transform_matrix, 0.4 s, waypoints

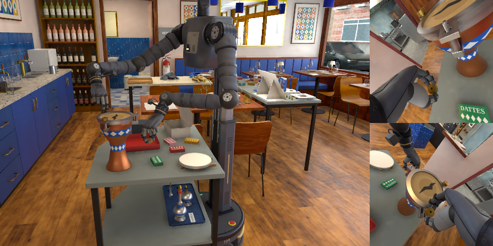R 621 -43 295, 0 0 -100, 0 100 0, 19, tips 15 30 124, 24 64 125, 7 64 125, -10 42 56, -22 42 51. L 453 175 165, 0 0 -100, -93 -36 0, 20, tips 15 -30 124, 24 -65 125, 6 -64 124, -10 -43 56, -22 -42 51. Base. Camera 921 1419 666, -45 -84 -30, -88 47 0
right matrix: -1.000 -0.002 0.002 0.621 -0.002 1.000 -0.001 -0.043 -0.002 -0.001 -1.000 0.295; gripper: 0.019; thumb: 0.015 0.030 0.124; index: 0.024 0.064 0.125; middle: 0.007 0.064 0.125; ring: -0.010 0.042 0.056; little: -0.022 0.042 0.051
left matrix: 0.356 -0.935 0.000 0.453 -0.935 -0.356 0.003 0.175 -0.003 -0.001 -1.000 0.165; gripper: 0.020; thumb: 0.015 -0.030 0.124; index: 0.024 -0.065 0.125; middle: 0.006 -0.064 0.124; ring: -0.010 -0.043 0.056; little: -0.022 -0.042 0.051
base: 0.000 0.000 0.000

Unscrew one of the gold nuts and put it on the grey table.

right matrix: -1.000 -0.003 0.008 0.620 -0.003 1.000 -0.006 -0.044 -0.008 -0.006 -1.000 0.296; gripper: 0.005; thumb: 0.017 0.047 0.118; index: 0.022 0.054 0.122; middle: 0.006 0.057 0.123; ring: -0.011 0.043 0.056; little: -0.021 0.041 0.052
left matrix: 0.347 -0.938 0.001 0.426 -0.938 -0.347 0.002 0.201 -0.002 -0.002 -1.000 0.074; gripper: 0.005; thumb: 0.015 -0.038 0.122; index: 0.023 -0.060 0.124; middle: 0.006 -0.061 0.123
